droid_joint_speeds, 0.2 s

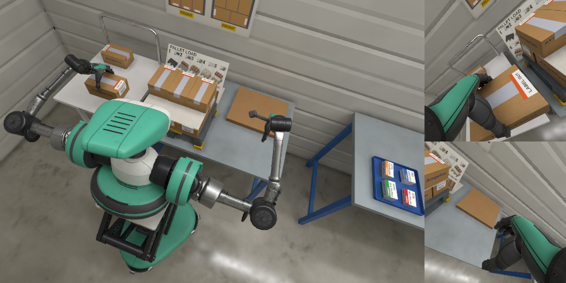R joints 132 98 -78 113 -90 94 -161, 414 -448 367, -1 0 -100, 100 -7 -1, 80, tips 15 -1 125, 21 94 126, 4 94 125, -12 95 122, -27 96 107. L joints 136 102 -101 121 81 -77 23, 454 420 259, 0 -1 -100, -100 -5 0, 96, tips 14 14 121, 21 -113 120, 4 -112 123, -12 -112 119, -28 -105 102. Torso joints 163. Base. Camera -207 -322 1160, 51 9 -85, 34 -94 11

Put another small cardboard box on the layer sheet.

[0.00, 0.00, 0.00, 0.00, 0.00, 0.00, 0.00, 0.17, 0.000, 0.000, 0.000, 0.000, 0.000, 0.000, 0.000, 0.000, 0.000, 0.000, 0.000, 0.000, 0.000, 0.000, 0.000, -0.09, -0.38, 0.17, 0.42, -0.07, -0.13, 0.76, 0.00, 0.000, 0.000, 0.000, 0.000, 0.000, 0.000, 0.000, 0.000, 0.000, 0.000, 0.000, 0.000, 0.000, 0.000, 0.000, 0.000, 0.000, 0.000, 0.00]
